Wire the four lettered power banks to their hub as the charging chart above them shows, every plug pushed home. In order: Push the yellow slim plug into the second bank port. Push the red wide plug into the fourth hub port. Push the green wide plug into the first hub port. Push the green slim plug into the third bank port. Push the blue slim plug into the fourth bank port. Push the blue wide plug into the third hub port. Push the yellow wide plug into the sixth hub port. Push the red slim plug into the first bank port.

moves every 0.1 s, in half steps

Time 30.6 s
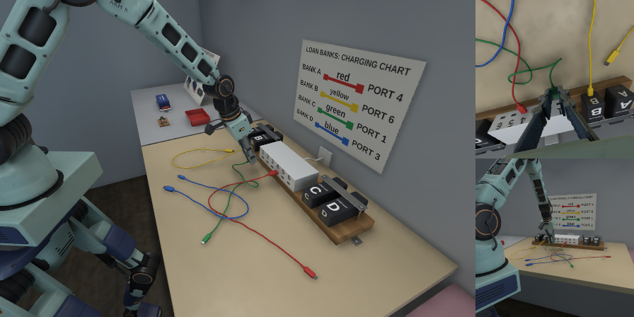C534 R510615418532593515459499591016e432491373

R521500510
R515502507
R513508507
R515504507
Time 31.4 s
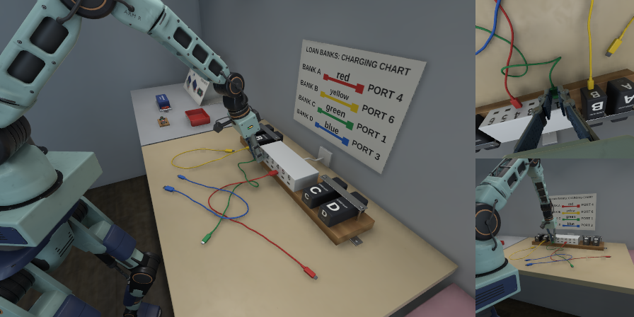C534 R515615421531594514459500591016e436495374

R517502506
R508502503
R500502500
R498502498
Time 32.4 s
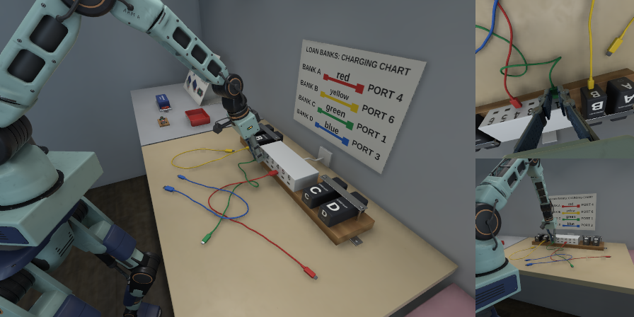C534 R515615420532593515459500591019e435494374

hold
hold
R500500500
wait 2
R493484495
R487468489500504502507
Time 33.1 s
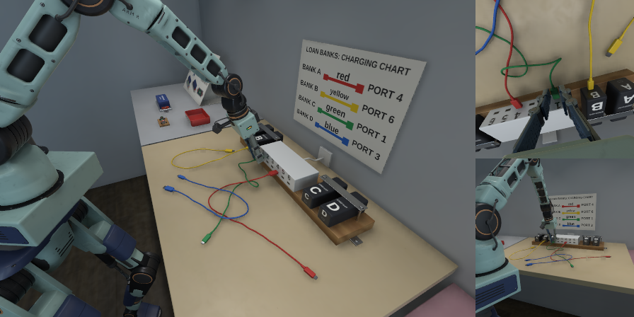C534 R514614420532593515459500591023e434493373

R478458478505522508500
R475460466507544513500
R472468457508554517500
R471480453508554517500
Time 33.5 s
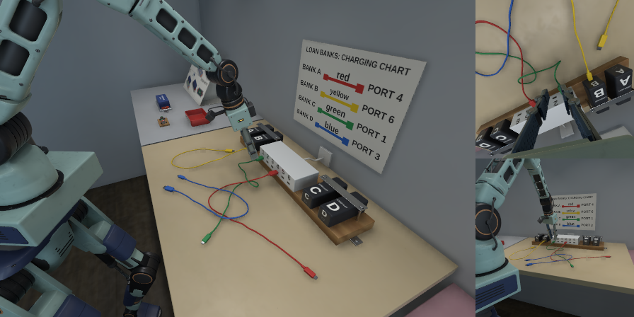C534 R509606413528595511485493599030e428486371

R472490444506556518500
R474498442504554516500
R474502442503556514500
R474502444503556514500
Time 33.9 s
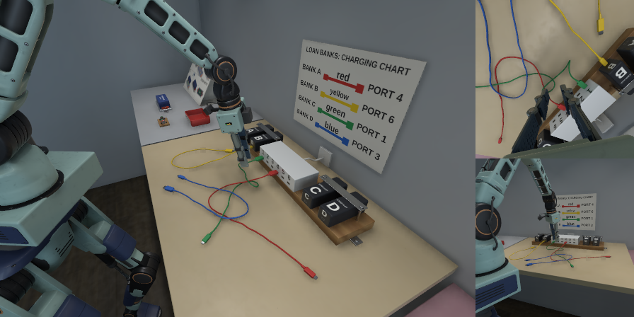C534 R503604401520598505529489595030e424483371

R474502444501554512500
R474502442499554512500
R474502442499556510500
R474502444499556510500
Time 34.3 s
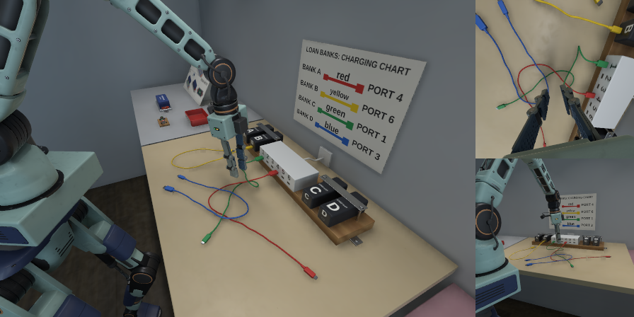C534 R497605388513599499566492575030e422482371

R474504444497554508500
R474504442495556509500
R472504442495556509500
R474502444495556507500
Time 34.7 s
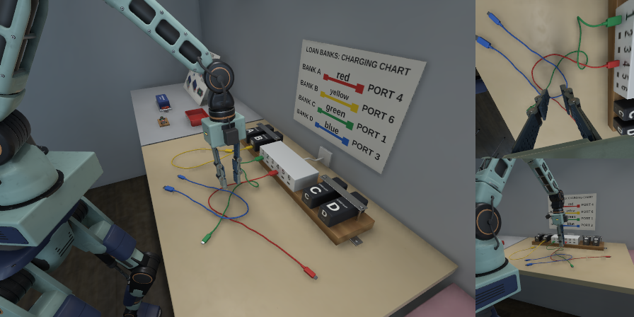C534 R491606376505600493591499541030e421481371

R474504442492556505500
R474504442490556505500
R474508444490554503500
R474514444488556503500
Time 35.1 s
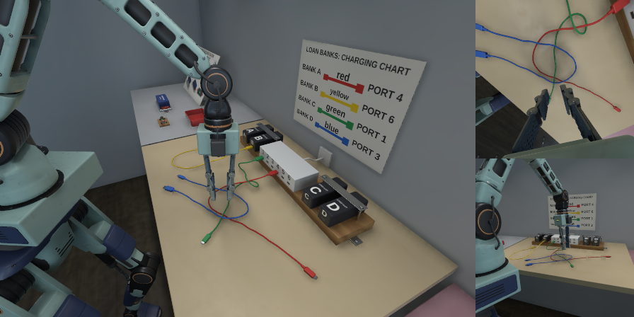C534 R486607363497599487600503498030e421481372

R477520448488554503500e515512507
R479524450488554501500e519514508
R480528456488550499500e519516514
R483530468488542499500e522520516
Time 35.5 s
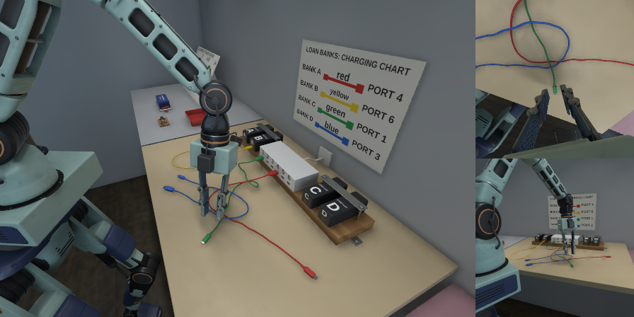C534 R481612353489598482591502459030e424484374

R490524479492526499500
R495514486496512500500
R495506494498504500500
hold
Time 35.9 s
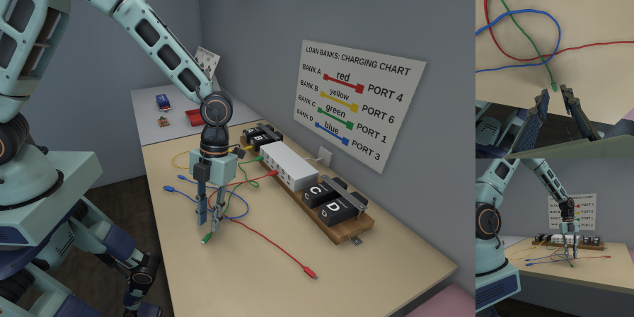C534 R479616349487597479585500447030e427487376

R500500500
hold
hold
hold
R495522494500502500497
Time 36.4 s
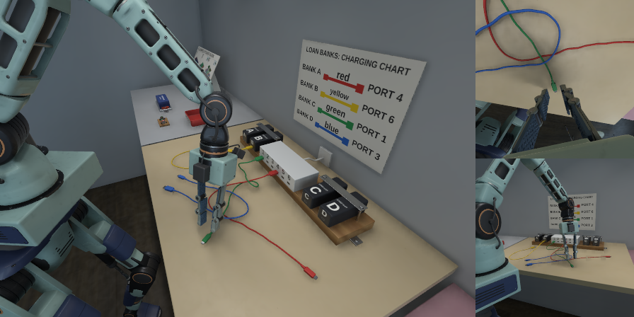C534 R479616349487597479585500447030e427487376

R491542489500504500500
R493544491
R495532494
R498522498
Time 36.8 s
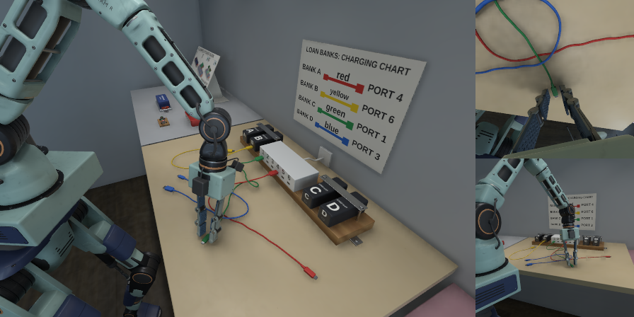C534 R478625347486597479584500445027e431491376

R500514500
hold
R500506500500500500490
R500506500500500500490
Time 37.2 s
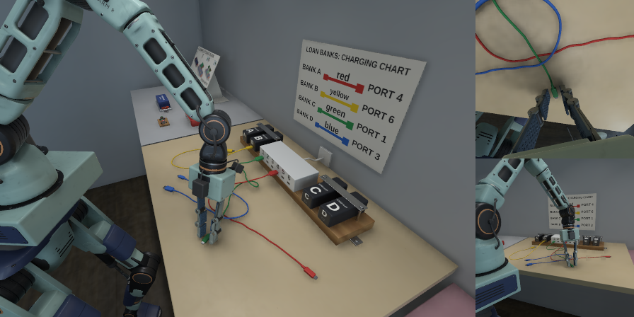C534 R478625347487597479584500446026e432491376

R500506500500500500490
R502506500500500500490
R502504500500500500491
R500504500500500500487
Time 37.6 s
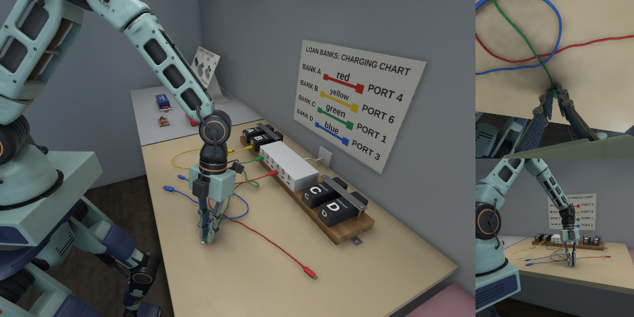C534 R478625347486597480584500446012e432491376

hold
hold
hold
hold
R501490494500496500500
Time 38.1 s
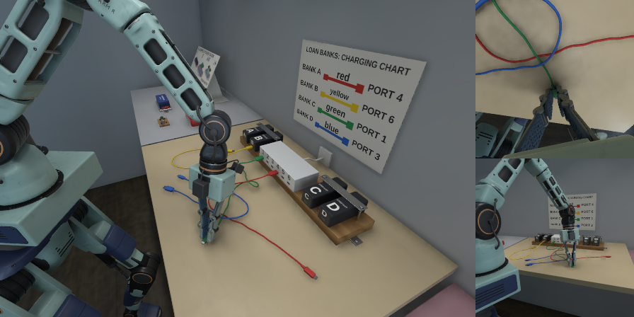C534 R478625347487597479584500446011e432491376

R505476485502490500500
R506466477508472501500
R507464471512454503500
R511466465512446503500
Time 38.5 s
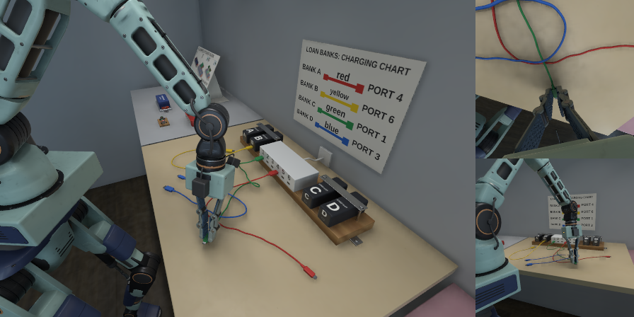C534 R479619343490598482593503464011e428486370

R512472463512444503500
R512478461512444503500
R514484456510444501500
R516488454510444499500
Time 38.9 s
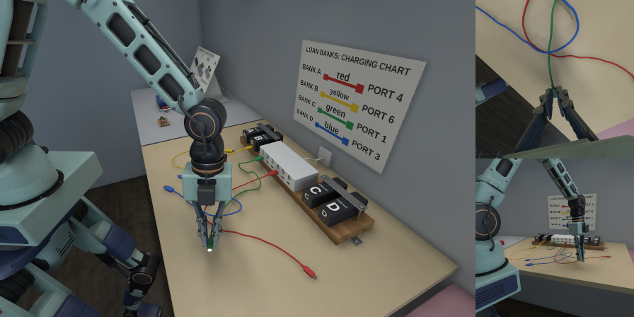C534 R482614334495599487600506507011e425483358

R518492456508444497500
R524494459508444497500
R529494469508444497500
R537496486506444497500
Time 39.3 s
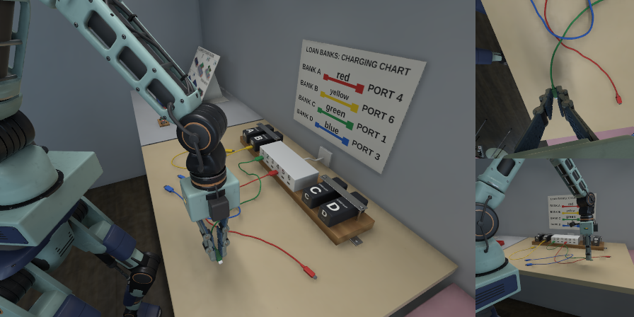C534 R487612325501600493588502548011e425482347

R542496502506444495500
R542496516503442494500
R537496524503442492500
R535496531503442492500
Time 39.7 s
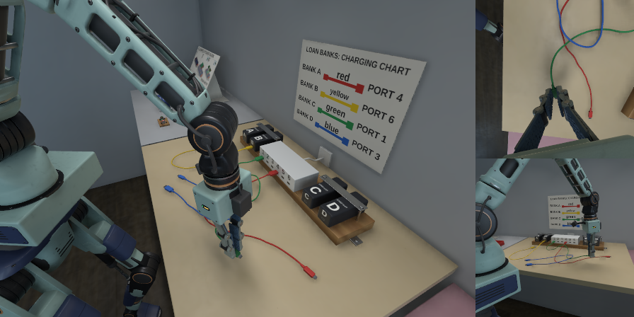C534 R496611328508600498559497581011e426484342

R535498531503444492500
R535498531501444492500
R533498531501444492500
R533498531499444490500
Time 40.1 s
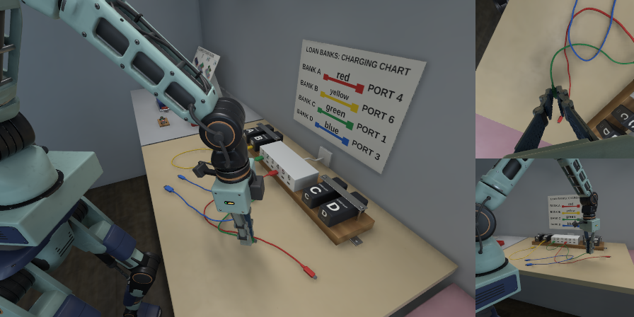C534 R503611335513599503519494598011e427486338

R535496531499444488500
R533498533499444488500
R534498535499446488500
R542496538497452488500
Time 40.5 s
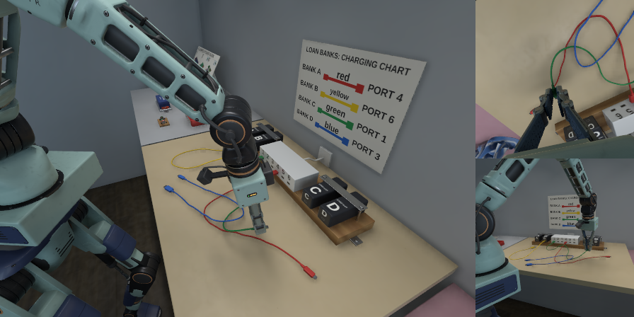C534 R511610342519598509477496597011e428488334

R549496545497460490500
R562500556497478494500
R571502565
R571510563500500498500
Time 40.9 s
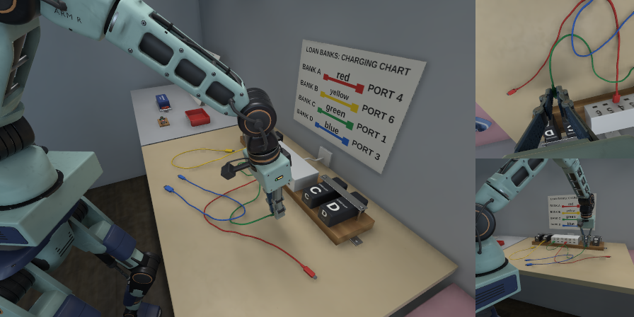C534 R524610354521597511459499591011e436494337

R559516548
R541520530
R524518516
R511510507
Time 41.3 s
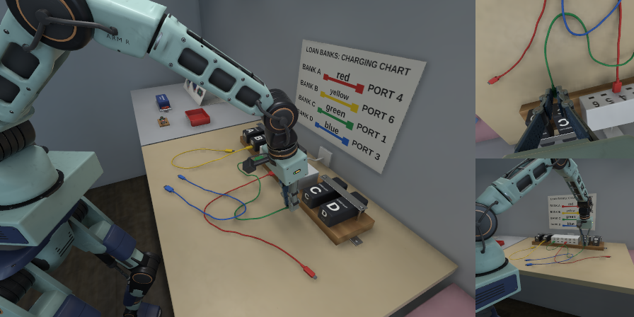C534 R533614362522597511459499591011e443502341

R506504503
hold
R502500500
hold
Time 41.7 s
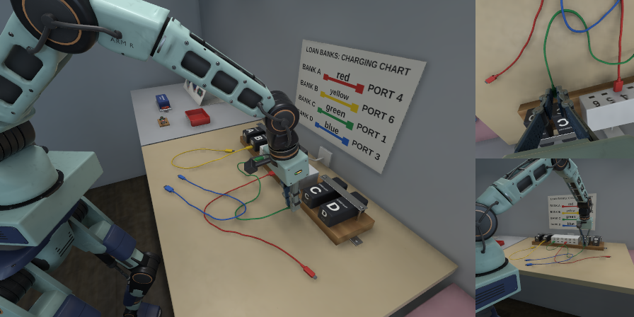C534 R534614362522597511459499591011e444502342

hold
hold
R513500505
R523498510
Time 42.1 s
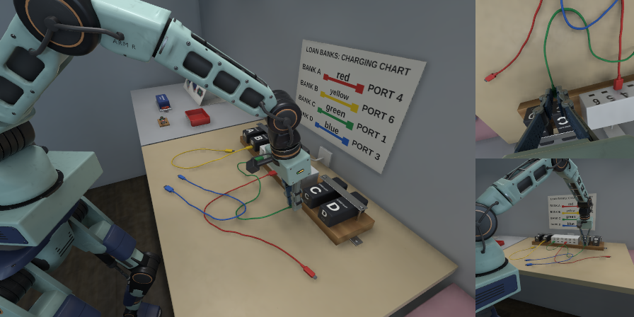C534 R536614363522597511459499591011e445503342

R523500510498500500500
R519500508
R513504507
R511506505
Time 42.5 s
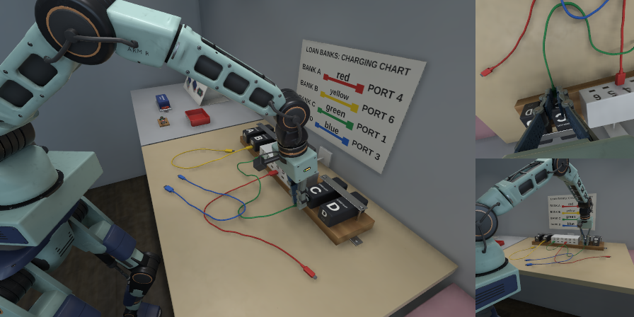C534 R539614364522597510459500591011e447507344

R515500507
R519500508
R523500510
R527502511
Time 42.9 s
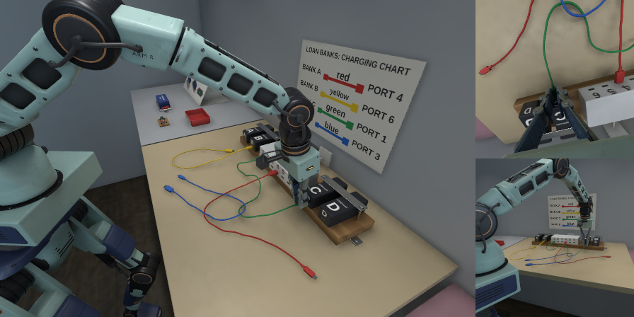C534 R541614365520597510459499591011e449509345

R525502510
R517502506501500494500
R508502503
R500500498
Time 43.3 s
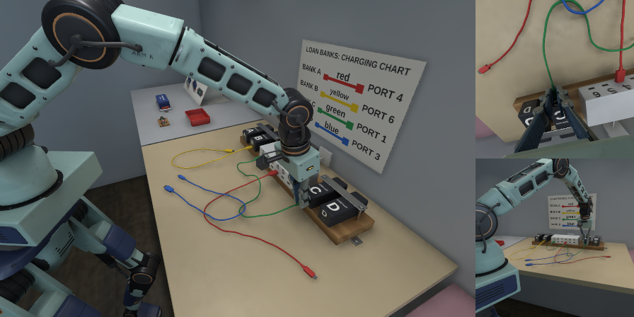C534 R541614365522597510459500591011e448509345

R498500498
hold
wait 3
R500500498500500500510
R500500498500500500509
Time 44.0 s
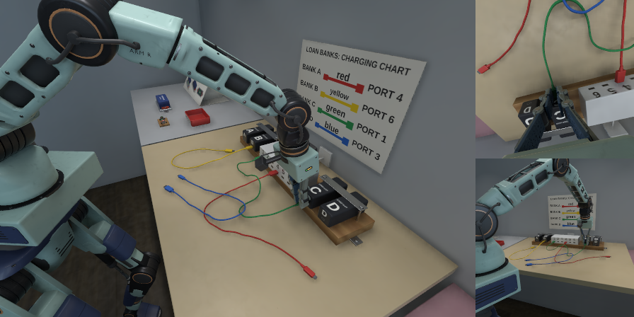C534 R541614365523597511459500591012e448507344

hold
hold
hold
hold
R492484499
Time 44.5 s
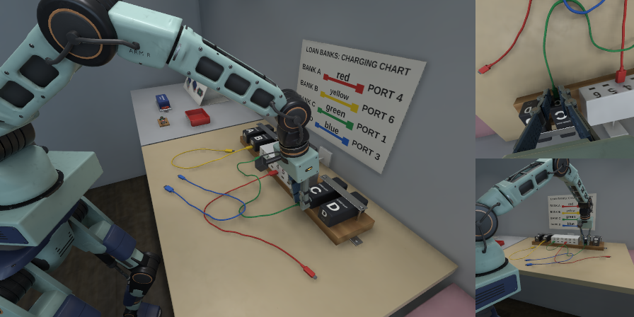C534 R541614365523597511459500591020e448507344

R480466500498496500510
R458452506496476502500
R437450516493454507500
R424466528491444507500e464460485
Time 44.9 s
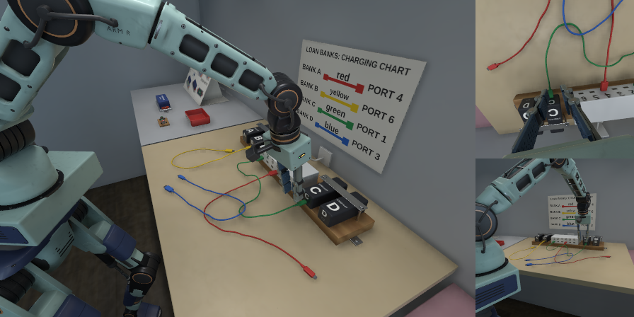C534 R532606366519598511444502583030e441499343

R418484540491442507500e467466489
R416496545493442507500
R416498547495442507500
R414500549495442507500
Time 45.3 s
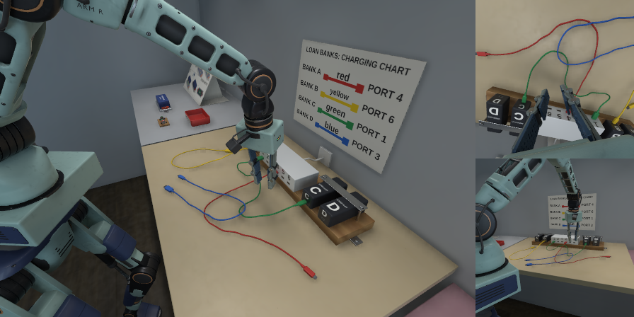C534 R514603375511599512414503551030e434492341

R416502547497442506500
R418502546499444508500
R418502544499444508500
R416500547501442506500
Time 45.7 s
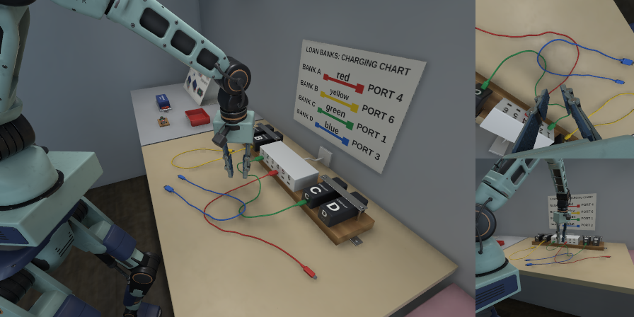C534 R495604385501599512400500509030e430487341

R414500547503442506500
R418500546505444508500
R418502546505444508500
R418504546507444505500
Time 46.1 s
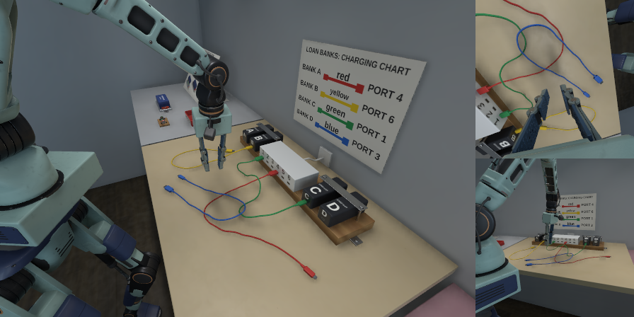C534 R477604396492599513406497466030e427485341

R418504546509444505500
R418512544509442505500
R420522544509444507500
R432532539511450507500
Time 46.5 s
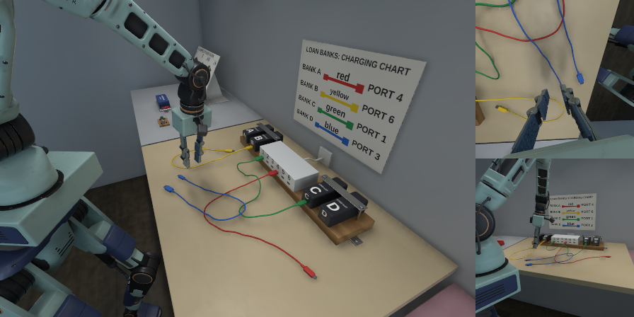C534 R459607405483598513429497429030e428486340

R447536529511458505500
R466530517506474503500
R481518510504486502500
R492508503
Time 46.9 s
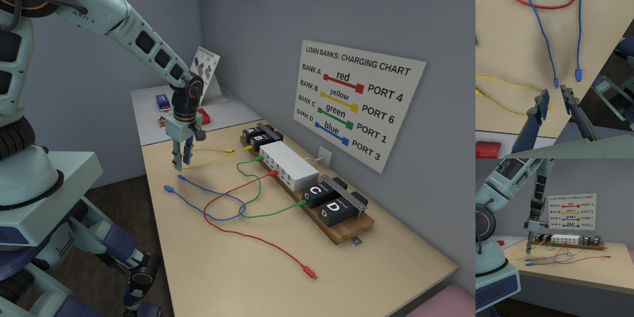C534 R450613410478597513447500415030e433491340

hold
hold
hold
R498510496500508500497
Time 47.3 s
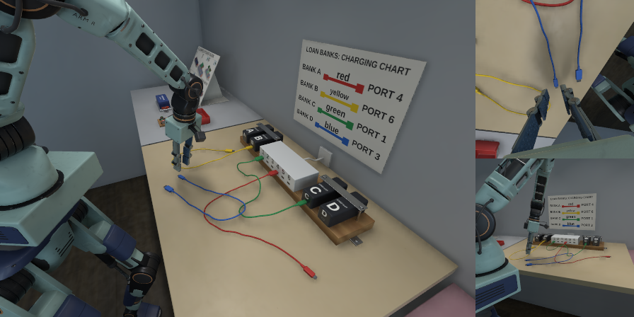C534 R450613410478596514447500415030e433491340

R495522494500514502500
R495534494502516502500
R497540494502516502500
R496538496500510500500
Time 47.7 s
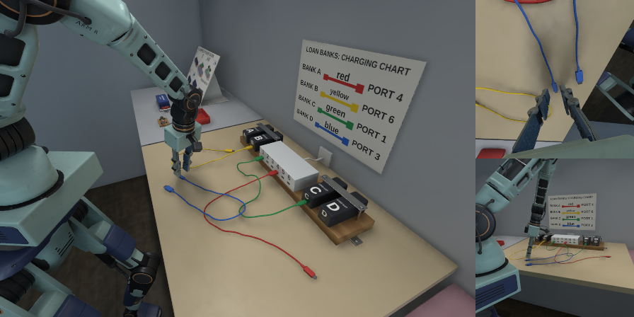C534 R449620409478596517438500422027e435493340

R496530500
R498522502
R500514502
R500508500
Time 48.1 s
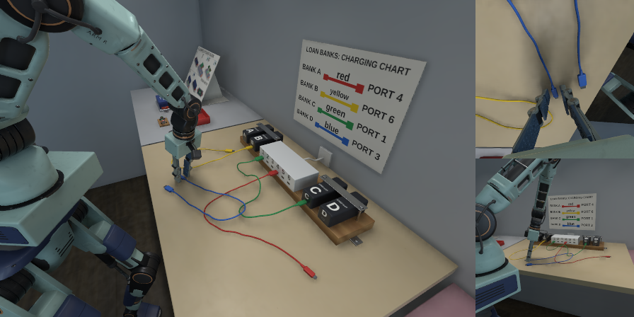C534 R449625409479596517437500422027e438495341

hold
hold
R500504500500500500490
R500504500500500500490
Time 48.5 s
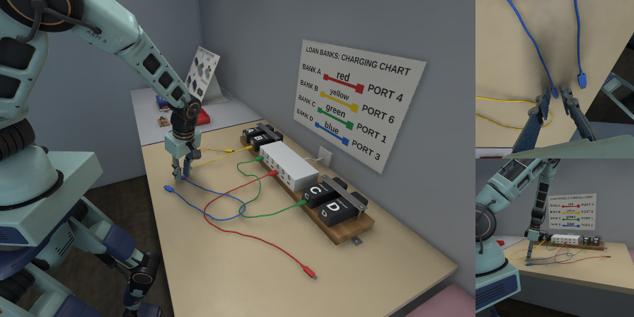C534 R449625409479596517437500422022e438495342

R500504500500500500490
R500504500500500502482
hold
R498502500500500500500
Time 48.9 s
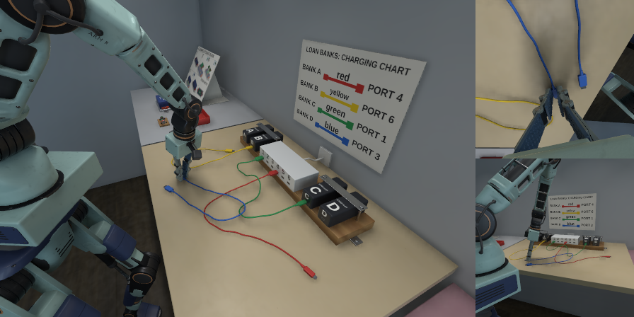C534 R449625409478596517437500422012e438495341

hold
hold
hold
hold
R504484496500502500500
